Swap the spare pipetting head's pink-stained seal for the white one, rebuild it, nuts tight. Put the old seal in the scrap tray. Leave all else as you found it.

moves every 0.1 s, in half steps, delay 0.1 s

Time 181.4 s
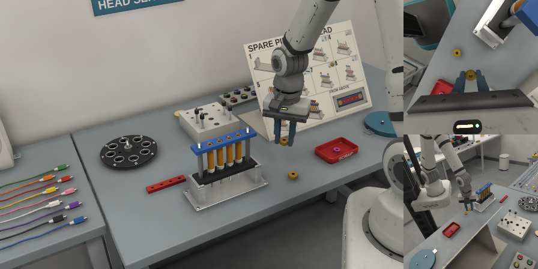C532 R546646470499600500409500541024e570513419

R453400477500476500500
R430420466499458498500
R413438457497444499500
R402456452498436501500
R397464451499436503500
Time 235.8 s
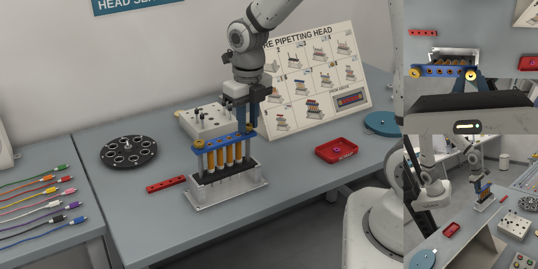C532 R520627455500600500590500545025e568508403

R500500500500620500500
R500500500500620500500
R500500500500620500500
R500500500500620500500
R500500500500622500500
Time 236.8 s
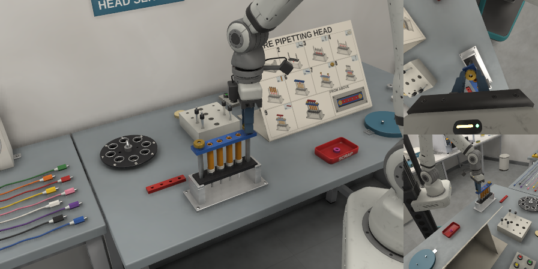C532 R520627455500600500495500400025e568508403

R500500500500574500507
R500500500500532500500
hold
R500500500500492500500
R500500500500452500500
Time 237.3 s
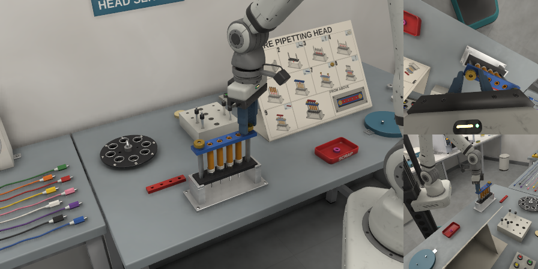C532 R520627455500600500444500417035e568508403

R500500500500410500500
R500500500500386500500
R500498500500382500500
R500498500500380500500
R500500500500380500500
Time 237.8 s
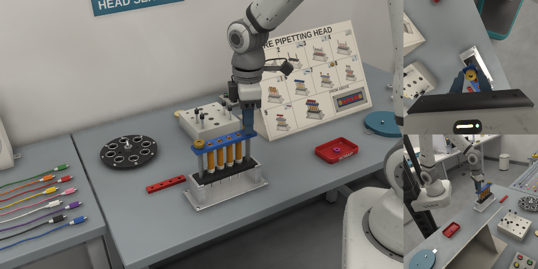C532 R520627455500600500512500401032e568508403

R500500500500380500500
R500500500500380500500
R500498500500378500500
R500500500500378500500
R500500500500380500500
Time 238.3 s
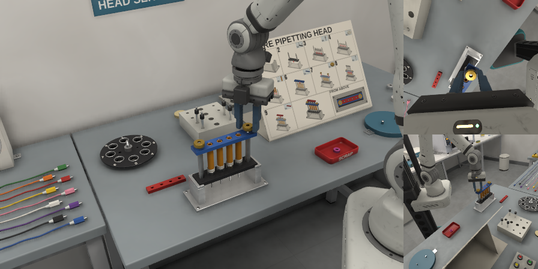C532 R520627455500600500592500460032e568508403

R500500500500380500500
R500500500500380500500
R500500500500380500500
R500500500500380500500
R502500499500380500500
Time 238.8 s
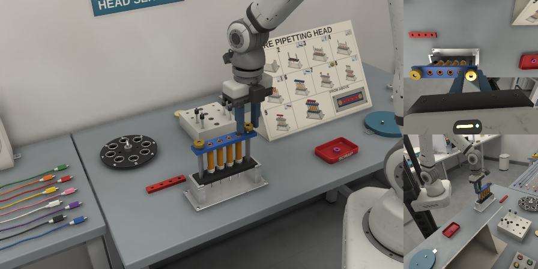C532 R520627455500600500581500559032e568508403

R502500499500380500500
R500500500500380500500
R500498500502378499500
R500498500502378499500
R500500500500380500500
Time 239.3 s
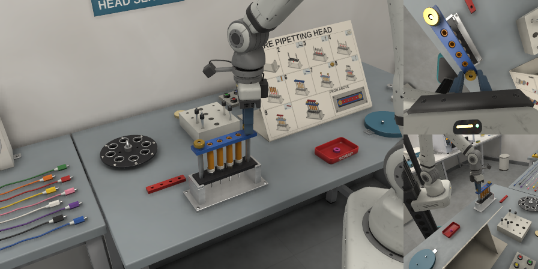C532 R520627455500600499490501599032e568508403

R500500500500380500500
R500500500500380500500
R500500500500380500500
R500500500500380500500
R500500500500380500500
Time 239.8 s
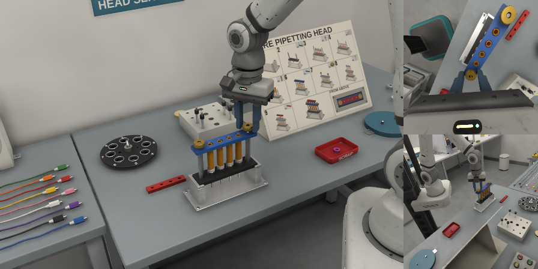C532 R520627455500600500409501541032e568508403

R500498500500380500500
R500500500500388500500
R500500500500426500500
R502500499500468500500
hold
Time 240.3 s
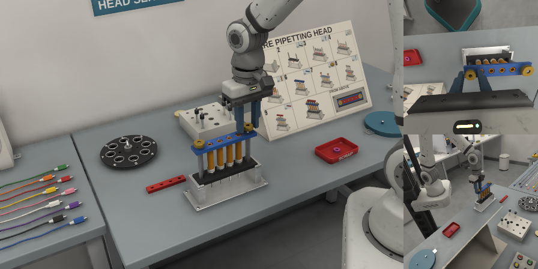C532 R520627455501600500412500452032e568508403

R500500500500500500488
hold
hold
hold
hold
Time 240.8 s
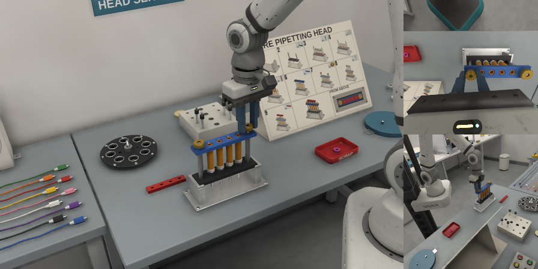C532 R520627455501600500414500449025e568508403

hold
R500500500500546500492
R500500500500592500500
R500500500500618500500
R500500500500620500500
R500500500500622500500
